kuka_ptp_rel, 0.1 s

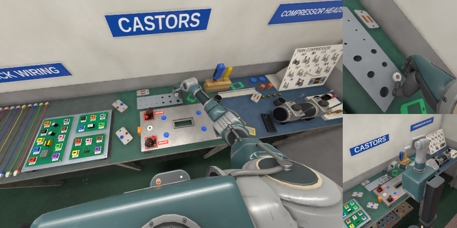R joints 38 23 -37 59 41 -45 -4, 684 -151 27, 2 1 -100, 94 33 3, 24, tips 17 20 106, 16 74 108, 6 43 74, -10 40 66, -21 39 60. Torso joints 793. Base. Head -10 60. Camera 130 -5 717, 49 -9 -87, -17 -98 1

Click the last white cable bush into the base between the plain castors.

PTP_REL {A1 -0.02, A2 -0.38, A3 -0.06, A4 -1.09, A5 0.20, A6 0.80, A7 -0.59}
GRIP(24.2)
